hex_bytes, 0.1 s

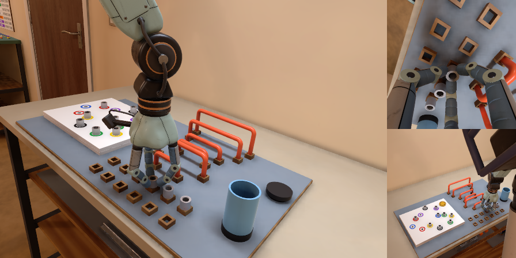R -55 323 460, 1 100 1, 65 -1 76, 16, tips 0 -15 145, 15 8 145, -14 8 146. Base. Camera 362, 4 40 91, 100 -9 0

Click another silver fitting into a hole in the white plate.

819804792800800800FE6800800800800800800800800800800800800
